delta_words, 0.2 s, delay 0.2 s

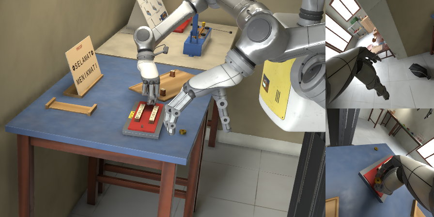R 24 772 1852, 0 100 0, 24 0 -97, 16, tips 16 33 134, 26 67 136, 6 64 134, -11 47 60. L 119 482 1039, 0 100 0, 99 0 15, 104, tips 9 10 133, 25 -112 135, 6 -113 135, -11 -113 131. Base. Camera 815, 3 40 92, 100 -9 0

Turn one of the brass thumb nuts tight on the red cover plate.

R right 3 away 2 cw 41 close 15t500518494i499492498m500497498r500499500 L right 0 tipaway 0 B500500500
